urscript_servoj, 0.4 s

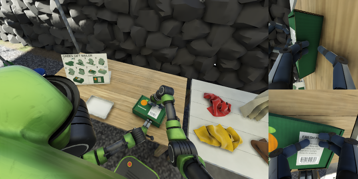R joints -33 32 63 26 -84 103, 571 119 881, 14 -18 -97, 29 -93 21, 20, tips 0 -17 126, 12 21 131, -12 20 131. L joints -30 -26 114 -11 -70 32, 419 117 845, 87 -1 -50, -50 1 -87, 24, tips 0 21 145, 12 -20 147, -12 -20 146. Torso joints 682. Base. Head 32 52. Camera 96 41 1681, 52 33 -79, 53 -85 0
servoj([-0.5787, 0.5521, 1.0985, 0.4517, -1.4582, 1.8024]) # right
rq_move(214) # right
set_thumb([0.000, -0.017, 0.126]) # right
set_index([0.012, 0.021, 0.131]) # right
set_middle([-0.012, 0.020, 0.131]) # right
servoj([-0.5243, -0.4614, 1.9846, -0.1833, -1.2195, 0.5516]) # left
rq_move(206) # left
set_thumb([0.000, 0.021, 0.145]) # left
set_index([0.012, -0.020, 0.147]) # left
set_middle([-0.012, -0.020, 0.146]) # left
set_torso([0.682])
set_base([0.000, 0.000, 0.0000])
set_head([0.5599, 0.9090])

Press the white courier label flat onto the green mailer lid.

servoj([-0.6093, 0.4778, 1.2049, 0.4559, -1.5170, 1.8528]) # right
rq_move(195) # right
set_thumb([0.000, -0.027, 0.133]) # right
servoj([-0.5233, -0.4611, 1.9857, -0.1827, -1.2210, 0.5503]) # left
set_middle([-0.012, -0.020, 0.147]) # left
set_base([0.000, 0.000, -0.0001])
set_head([0.5573, 0.9092])
